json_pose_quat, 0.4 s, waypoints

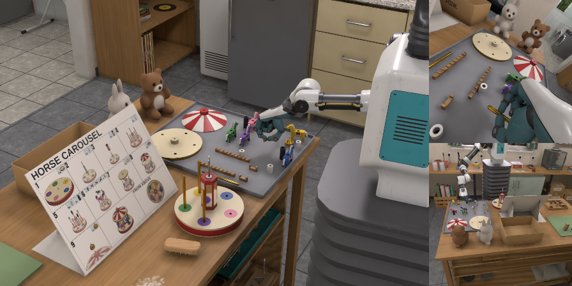R 411 -465 862, 5 17 -98, 98 -18 2, 0, tips 17 36 106, 19 54 108, 7 44 66, -10 41 59, -21 40 54. Base. Camera -3 1071 1860, 31 -79 -54, -93 -36 0
{"arm": {"position": [0.411, -0.465, 0.862], "rotation": [0.049, -0.763, -0.640, -0.074], "gripper": 0.000, "thumb": [0.017, 0.036, 0.106], "index": [0.019, 0.054, 0.108], "middle": [0.007, 0.044, 0.066], "ring": [-0.010, 0.041, 0.059], "little": [-0.021, 0.040, 0.054]}, "base": [0.000, 0.000, 0.000]}

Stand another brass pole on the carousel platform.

{"arm": {"position": [0.416, -0.373, 0.911], "rotation": [0.130, -0.743, -0.629, -0.189], "thumb": [0.018, 0.039, 0.105], "index": [0.019, 0.051, 0.106], "middle": [0.007, 0.044, 0.067]}, "base": [0.000, 0.000, -0.001]}
